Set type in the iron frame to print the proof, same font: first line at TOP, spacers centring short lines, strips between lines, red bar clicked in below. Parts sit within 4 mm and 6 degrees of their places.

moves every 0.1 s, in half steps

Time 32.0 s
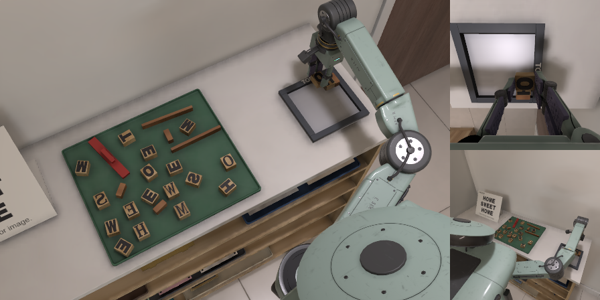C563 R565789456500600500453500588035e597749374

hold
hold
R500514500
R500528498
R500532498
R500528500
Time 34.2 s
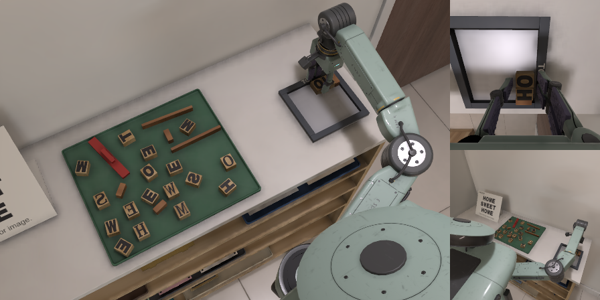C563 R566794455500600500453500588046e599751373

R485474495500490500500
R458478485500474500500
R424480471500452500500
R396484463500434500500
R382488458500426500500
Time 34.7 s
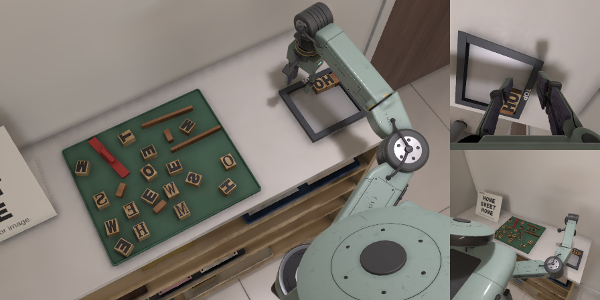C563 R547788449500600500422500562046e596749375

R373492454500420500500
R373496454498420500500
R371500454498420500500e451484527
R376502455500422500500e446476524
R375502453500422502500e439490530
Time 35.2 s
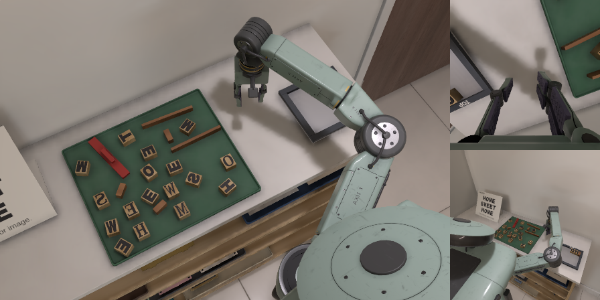C563 R513788437501600501400501491046e584746382

R373506454498420502500
R376508455498420500500
R376506455500422500500
R389506461500432502500
R411506468500444502500
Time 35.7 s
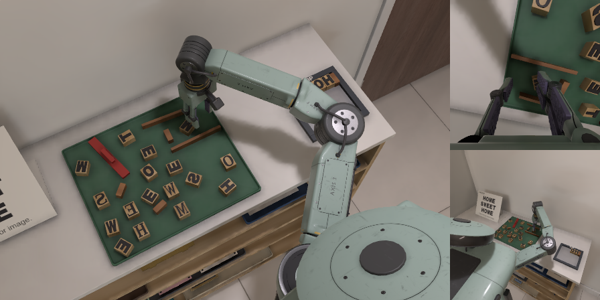C563 R480790425501600500430500428046e563748391

R436506477500458502500
R464506487500478502500
R487504495500492502500
hold
hold
hold
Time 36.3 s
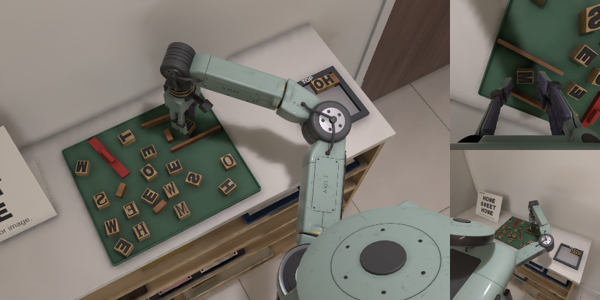C563 R473791423500600500442500418046e556749393

hold
hold
R502500500
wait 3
R497512503500498498500
R495524503500494498500
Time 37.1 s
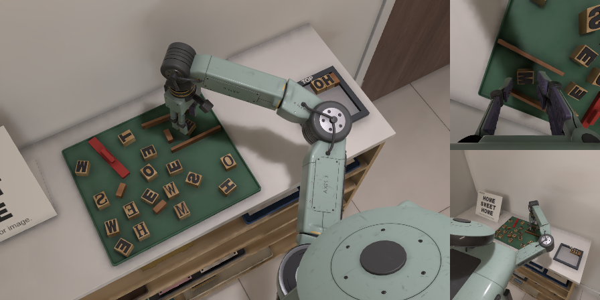C563 R473792423500600500443500418046e556749393

R496526501
R500522500
R500516500
R500512500
hold
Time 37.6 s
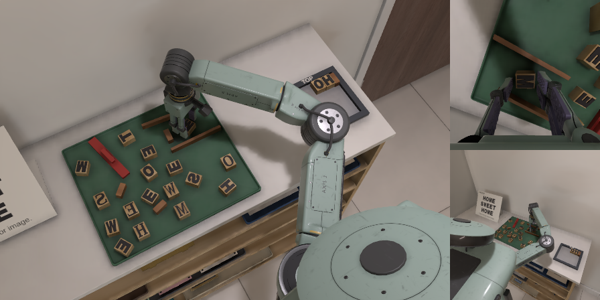C563 R473797423501600500444501417046e556752394

R500502500
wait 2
R500500500500500500460
R500500500500500500460
R500500500500500500460
R500500500500500500461
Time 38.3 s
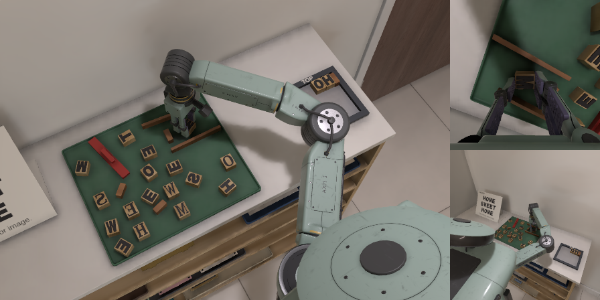C563 R473797423501600500444500417036e556752394

hold
hold
hold
hold
R500494500
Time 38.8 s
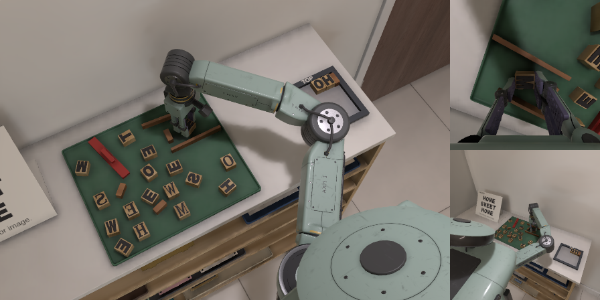C563 R473797423501600500444500417035e556752394

R500484500
R500474500
R500466500
R504466501498504500500
R513472505500510500500
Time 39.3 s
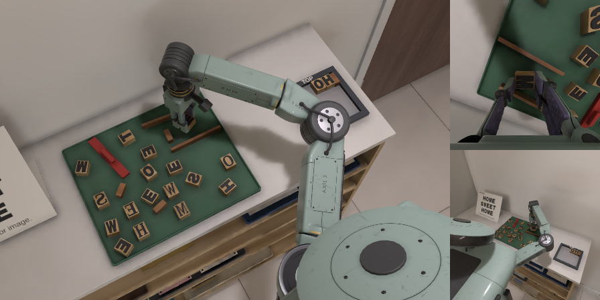C563 R473791423500600500444500417035e556749393

R536478515500526500500
R569482524500546500500
R597486534500564500500
R611488539500576500500
R617492540498580500500
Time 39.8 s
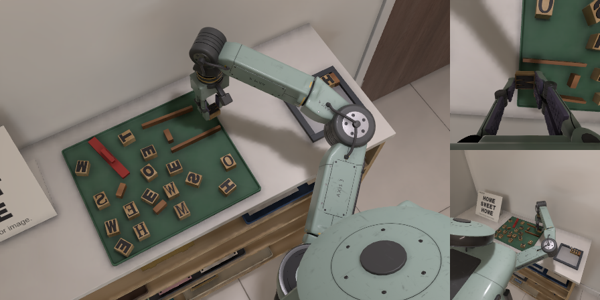C563 R490786429500600500416500446035e570746388

R620496542498582500500
R618500542500580498500
R620504542500584498500
R621506541500584498500e556488463
R620506542500582498500
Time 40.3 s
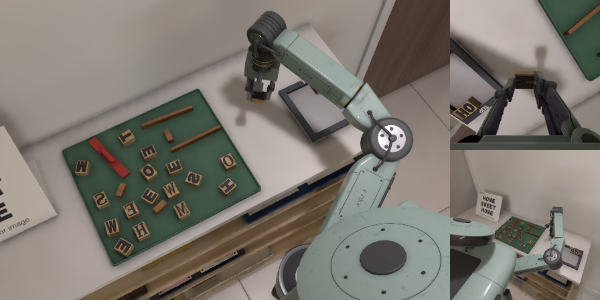C563 R526786441499600499404499529035e588744379

R620506542500582498500
R613508541502578500500
R600508536502568500500
R584508529500556498500
R558508520500540498500
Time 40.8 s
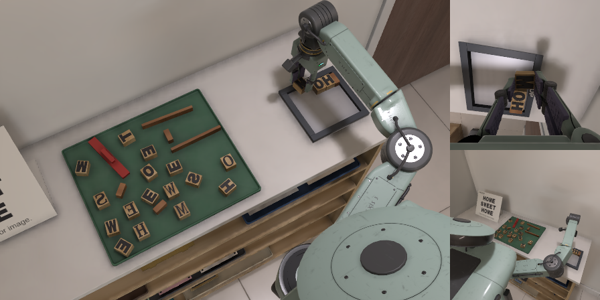C563 R553788450499600500440500580035e597744373

R529506512502522500500
R511504506502508500500
R504502501500502498500
hold
hold
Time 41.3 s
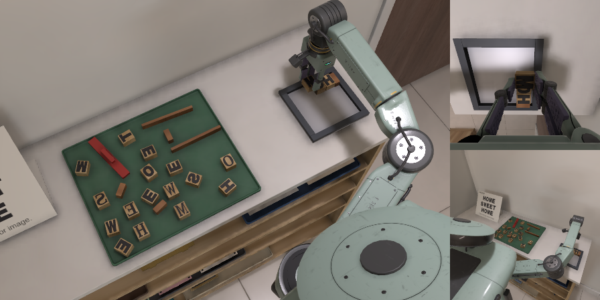C563 R559789453500600500453500588035e597744372

R498514498
R498528498
R500532500
R500526500
R504520501
